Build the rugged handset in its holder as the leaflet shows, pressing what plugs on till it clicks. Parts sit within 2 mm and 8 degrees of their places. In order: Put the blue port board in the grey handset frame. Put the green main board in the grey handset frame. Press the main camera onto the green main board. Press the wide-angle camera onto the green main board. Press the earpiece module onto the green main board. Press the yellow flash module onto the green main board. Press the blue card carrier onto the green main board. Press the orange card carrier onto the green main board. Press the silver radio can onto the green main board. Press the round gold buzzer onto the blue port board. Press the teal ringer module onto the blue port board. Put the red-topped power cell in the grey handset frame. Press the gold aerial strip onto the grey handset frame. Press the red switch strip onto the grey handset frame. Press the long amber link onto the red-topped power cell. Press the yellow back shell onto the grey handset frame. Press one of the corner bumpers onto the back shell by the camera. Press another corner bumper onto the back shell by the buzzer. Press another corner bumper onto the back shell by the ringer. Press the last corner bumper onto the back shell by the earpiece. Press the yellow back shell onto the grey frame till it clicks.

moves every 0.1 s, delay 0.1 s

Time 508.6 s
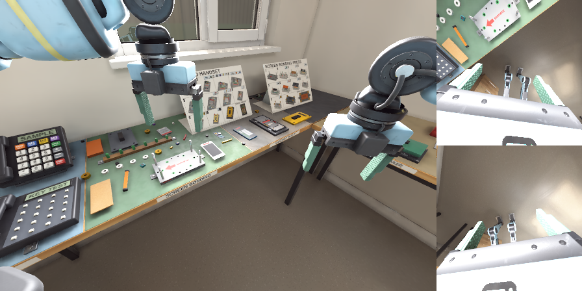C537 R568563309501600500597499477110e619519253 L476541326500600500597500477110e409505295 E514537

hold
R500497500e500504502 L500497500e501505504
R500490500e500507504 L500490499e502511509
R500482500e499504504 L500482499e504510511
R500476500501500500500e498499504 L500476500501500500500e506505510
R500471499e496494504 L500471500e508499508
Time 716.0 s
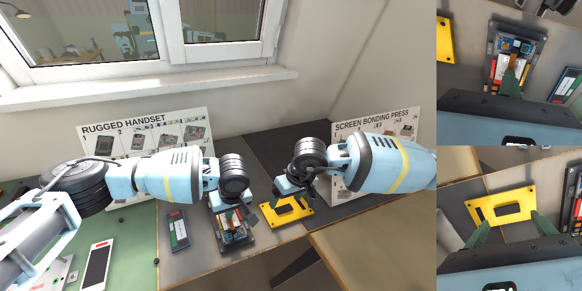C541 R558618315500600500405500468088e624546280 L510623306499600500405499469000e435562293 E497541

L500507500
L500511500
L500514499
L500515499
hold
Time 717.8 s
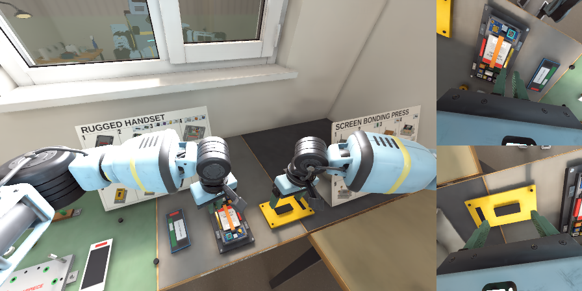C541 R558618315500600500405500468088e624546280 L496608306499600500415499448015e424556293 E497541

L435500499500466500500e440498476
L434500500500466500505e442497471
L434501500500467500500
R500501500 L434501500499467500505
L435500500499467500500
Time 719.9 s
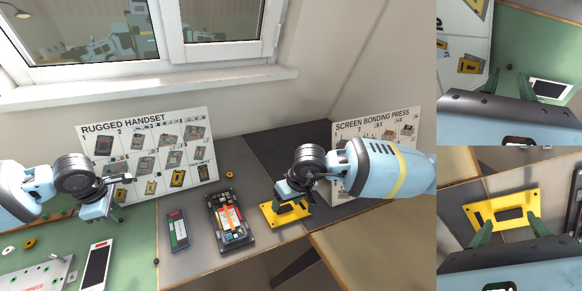C541 R559623314500600500405500468074e625547279 L420621305500600500530500405039e367555250 E497541

R500511500
R500508500
R500503500500501500460
R500500500500501500460
R500500500500500500460
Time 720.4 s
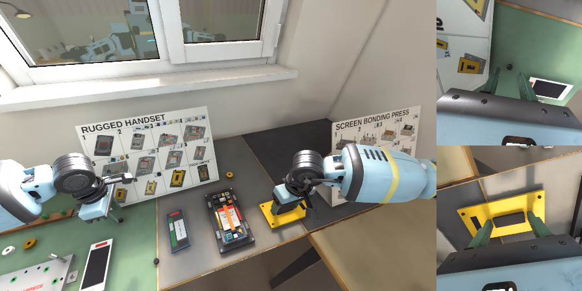C541 R559628314500600500405500469069e624550279 L420621305500600500530500405039e367555250 E497541

R500500500500500500490
R500500500500500500490
R500500500500500500490
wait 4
R500493500
R499484500
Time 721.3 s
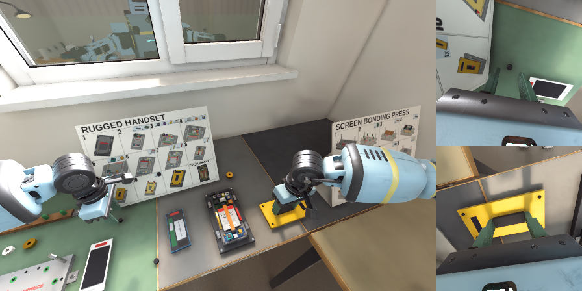C541 R559627313500600500405500469063e624550279 L420621305500600500530500405039e367555250 E497541

R499477500500499500500
R497473499500495500500
R488470498500483500500e496483505
R478469496500471500500
R466477494500465500500
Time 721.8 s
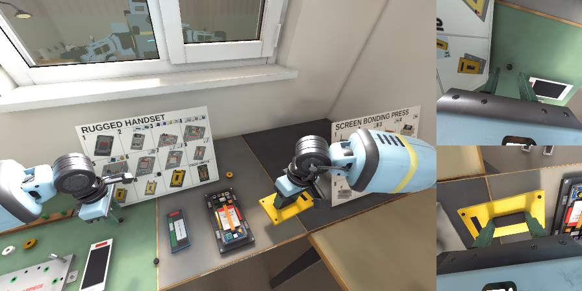C541 R555614313500600500412500453063e624544280 L420621305500600500530500405039e367555250 E497541

R457487493500463500500
R453494493500462500500
R452498492500462500500
R452500491500462500500e461498523
R453500492500462500500e459498521
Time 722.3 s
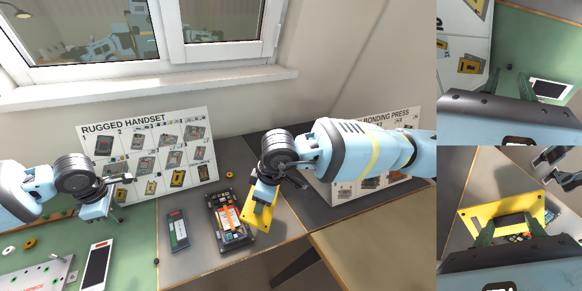C541 R532608309500600500463500407063e609542291 L420621305500600500530500405039e367555250 E497541

R454502493500463500500e459500518
R458505492500465500500e462503514
R469512494500470501500e471507509
R482519497500478501500
R493521499500488500500
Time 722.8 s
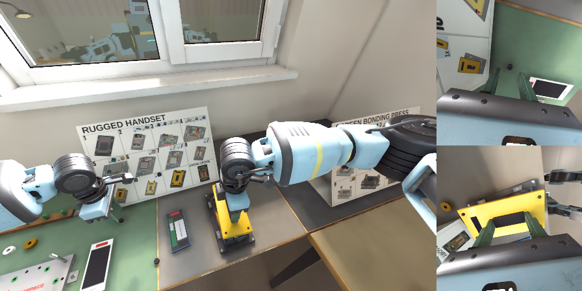C541 R512612305500600500525500403063e588542300 L420621305500600500530500405039e368555250 E497541

R498518501
R500511500
hold
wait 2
R500500500
hold
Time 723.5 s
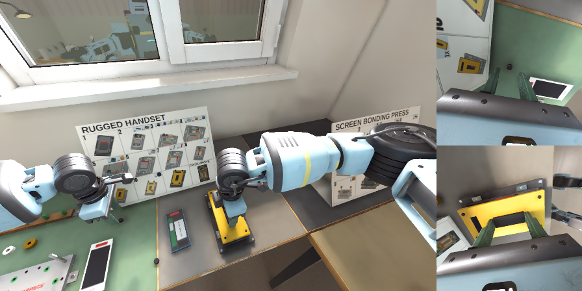C541 R510618305500600500531500405063e586547301 L420621305500600500530500405039e367555250 E497541

hold
R501503501
R502506501
R501507501
R500506500
R500504500
R500504500
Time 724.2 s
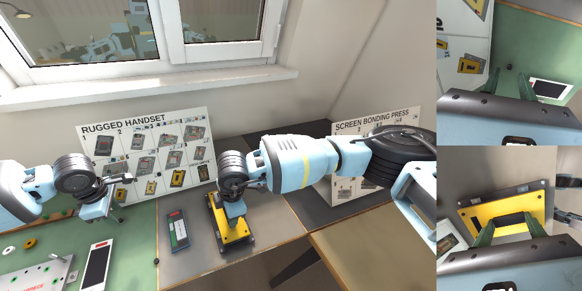C541 R511621305500600500531500405063e586548301 L420621305500600500530500405039e367555250 E497541

R500505500
R500507500
R500511500
R500515500
R501516500
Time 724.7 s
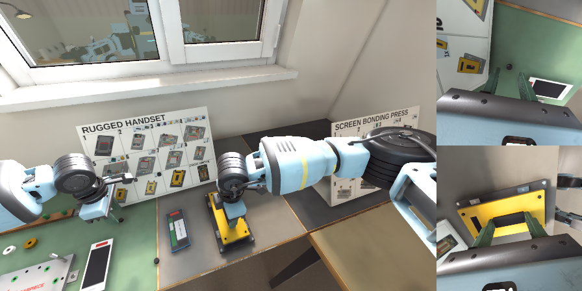C541 R510622306500600501531501405063e585549301 L420621305500600500530500405039e367555251 E497541

R500515500
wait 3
R500509500
R500504500
R500501500
R500499500
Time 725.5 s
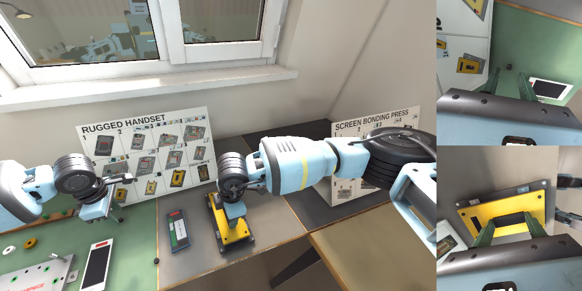C541 R511622305500600500531500405063e586549301 L420621305500600500530500405039e367555250 E497541

hold
hold
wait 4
R500500500500500500510
R500500500500500500505
hold
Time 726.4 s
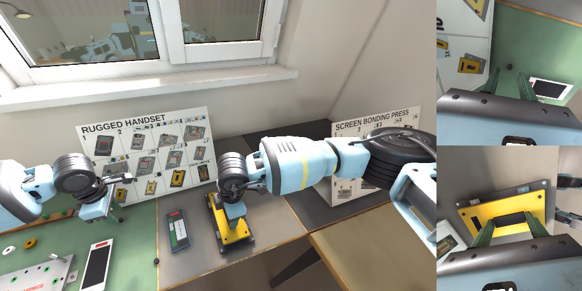C541 R511622305500600500531500405073e586549301 L420621305500600500530500405039e367555250 E497541

hold
R500499500
R500493500
R500485500500499500496
R502479500
R507475500500500500496
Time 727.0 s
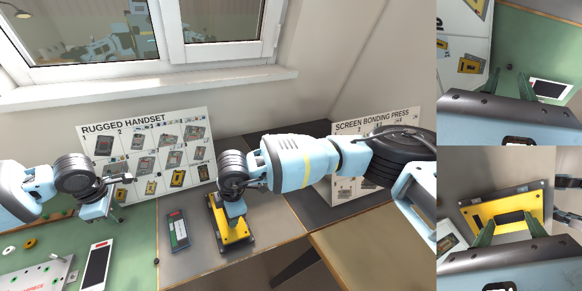C541 R511619305500600500532500405064e586547301 L420621305500600500530500405039e367555250 E497541

R524474502e525482493
R540477504500500500496e540482487
R552483505e550488480
R558490505500500500496e553494474
R559492506e550495470
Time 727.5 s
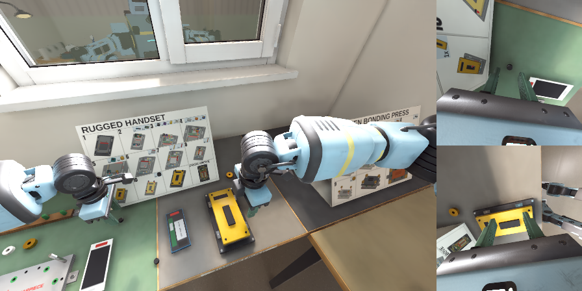C541 R526607307500600501532501405056e602539295 L420621305500600500530500405039e367555250 E497541

R559494505499500500496e549496466
R560493505
R559494505500500499496
R557493506
R555494505500500499496
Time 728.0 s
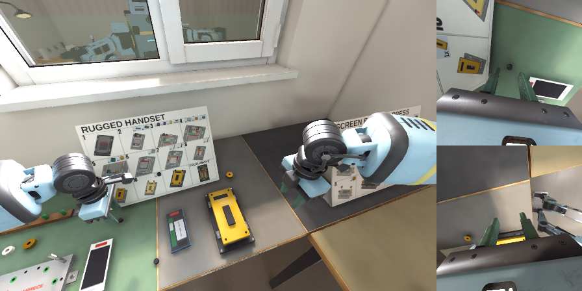C541 R558603310500600500532501405044e628538276 L420621305500600500530500405039e367555250 E497541

R548494504
R540495503e516498475
R529497503e510497483
R520498503
R510498501
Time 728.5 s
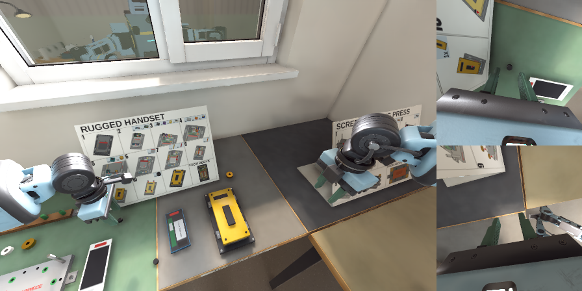C541 R582599312500600500532500405040e639537260 L420620305500600500530500405039e367555250 E497541

R503500500
hold
hold
hold
L501508500500500499486
L501515500
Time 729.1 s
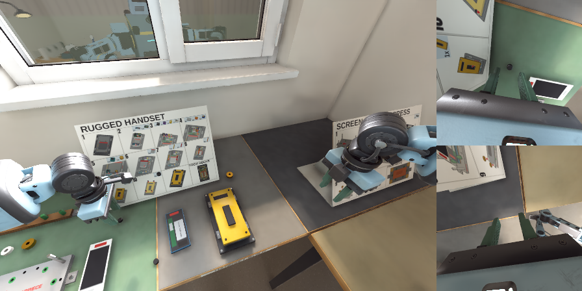C541 R585599312500600500532500405040e640537259 L420620305500600500530500405039e367555250 E497541

L501518500e503503502
L501516500
L500510500
L500505499500500500475
hold
